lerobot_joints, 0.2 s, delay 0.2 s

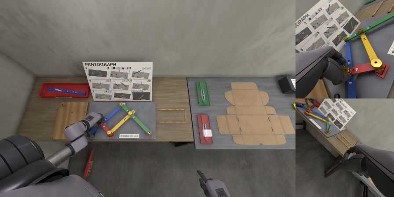R joints -38 27 131 41 -57 -34, 251 -269 166, 0 0 -100, 70 71 0, 0, tips 33 78 95, 26 110 121, 5 40 64, -11 37 59, -27 36 54. L joints -46 21 100 -8 -19 36, 188 397 49, 0 1 -100, -99 -16 0, 17, tips 15 -31 124, 22 -63 124, 5 -61 125, -12 -43 56, -28 -40 51. Torso joints 623. Base. Head 35 68. Camera 207 33 939, 31 22 -93, 57 -82 0
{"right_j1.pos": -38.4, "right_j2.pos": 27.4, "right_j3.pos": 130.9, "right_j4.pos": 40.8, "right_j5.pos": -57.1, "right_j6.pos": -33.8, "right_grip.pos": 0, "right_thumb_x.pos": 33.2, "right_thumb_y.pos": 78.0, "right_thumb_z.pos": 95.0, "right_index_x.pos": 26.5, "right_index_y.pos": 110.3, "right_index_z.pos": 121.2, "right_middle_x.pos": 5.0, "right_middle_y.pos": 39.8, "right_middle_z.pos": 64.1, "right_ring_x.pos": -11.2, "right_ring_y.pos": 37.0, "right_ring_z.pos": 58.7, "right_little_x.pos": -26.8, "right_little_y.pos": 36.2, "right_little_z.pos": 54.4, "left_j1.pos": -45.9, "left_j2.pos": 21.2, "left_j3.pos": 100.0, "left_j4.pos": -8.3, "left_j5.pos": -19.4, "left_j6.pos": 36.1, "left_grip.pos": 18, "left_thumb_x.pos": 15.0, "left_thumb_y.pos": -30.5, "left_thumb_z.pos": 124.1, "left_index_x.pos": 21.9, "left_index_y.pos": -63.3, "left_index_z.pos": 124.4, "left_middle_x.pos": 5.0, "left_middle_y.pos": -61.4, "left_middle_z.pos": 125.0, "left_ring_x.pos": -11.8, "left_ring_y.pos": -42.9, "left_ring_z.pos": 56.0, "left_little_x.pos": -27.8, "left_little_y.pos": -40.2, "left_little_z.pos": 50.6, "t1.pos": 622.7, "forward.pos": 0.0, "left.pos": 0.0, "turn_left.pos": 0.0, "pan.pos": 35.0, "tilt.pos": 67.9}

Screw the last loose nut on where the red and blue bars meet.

{"right_j1.pos": -38.4, "right_j2.pos": 27.4, "right_j3.pos": 130.9, "right_j4.pos": 40.7, "right_j5.pos": -57.1, "right_j6.pos": -33.7, "right_grip.pos": 0, "right_thumb_x.pos": 32.9, "right_thumb_y.pos": 78.1, "right_thumb_z.pos": 94.4, "right_index_x.pos": 26.3, "right_index_y.pos": 110.4, "right_index_z.pos": 121.2, "right_middle_x.pos": 5.0, "right_middle_y.pos": 40.0, "right_middle_z.pos": 64.7, "right_ring_x.pos": -11.1, "right_ring_y.pos": 37.1, "right_ring_z.pos": 58.6, "right_little_x.pos": -26.6, "right_little_y.pos": 36.2, "right_little_z.pos": 54.4, "left_j1.pos": -45.7, "left_j2.pos": 34.6, "left_j3.pos": 104.5, "left_j4.pos": 49.1, "left_j5.pos": -22.0, "left_j6.pos": -30.0, "left_grip.pos": 2, "left_thumb_x.pos": 18.1, "left_thumb_y.pos": -59.3, "left_thumb_z.pos": 112.9, "left_index_x.pos": 20.9, "left_index_y.pos": -50.4, "left_index_z.pos": 119.8, "left_middle_x.pos": 5.0, "left_middle_y.pos": -46.6, "left_middle_z.pos": 118.1, "left_ring_x.pos": -11.6, "left_ring_y.pos": -42.2, "left_ring_z.pos": 55.6, "left_little_x.pos": -27.3, "left_little_y.pos": -39.5, "left_little_z.pos": 51.1, "t1.pos": 622.5, "forward.pos": 0.0, "left.pos": 0.0, "turn_left.pos": 0.0, "pan.pos": 35.0, "tilt.pos": 67.9}
